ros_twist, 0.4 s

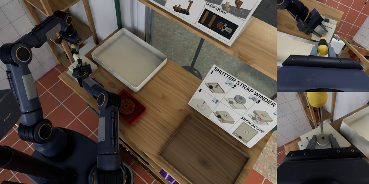R 544 405 53, 55 68 -49, 78 -63 0, 44. L 546 406 219, -1 0 -100, -7 100 0, 28. Base. Camera 72 -339 1157, 40 25 -88, 53 -85 0

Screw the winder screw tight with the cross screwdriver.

right_twist: {linear: {x: 0.000, y: 0.000, z: 0.000}, angular: {x: 0.00, y: 0.00, z: 0.00}}
right_gripper: {position: 0.034}
left_twist: {linear: {x: 0.000, y: 0.000, z: -0.001}, angular: {x: -0.01, y: 0.00, z: -2.06}}
left_gripper: {position: 0.000}
cmd_vel: {linear: {x: 0.000, y: 0.000}, angular: {z: 0.000}}
